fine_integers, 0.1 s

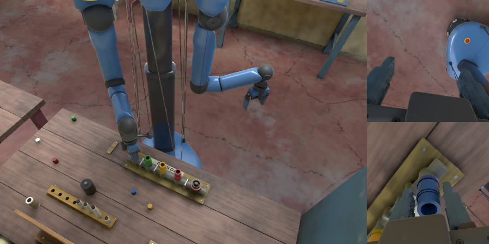R 355 -138 90, 0 0 -100, -93 -36 0, 44. L 105 500 142, 0 0 -100, 26 -97 0, 94. Base. Camera 981 23 1135, -61 7 -79, 7 100 3
35489,-13751,9003,25890,-17782,-30,4351,10539,49991,14201,-31120,-4132,-46,9400,0,0,0

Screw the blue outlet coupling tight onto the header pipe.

35494,-13740,8989,29120,-11755,-28,4350,10537,49993,14201,-31119,-4131,-46,9400,3,7,-1
